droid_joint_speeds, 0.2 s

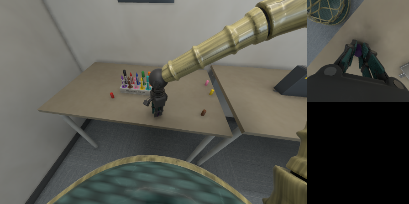R joints 133 17 54 127 -63 -52 -33, 506 44 37, 0 0 -100, 87 50 0, 17. Torso joints 448. Base. Camera 130 11 517, 68 10 -72, 14 -99 0

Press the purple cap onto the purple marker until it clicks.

[0.02, -0.03, 0.16, -0.21, 0.22, -0.20, -0.26, 0.99, 0.000, 0.000, 0.000, 0.00]
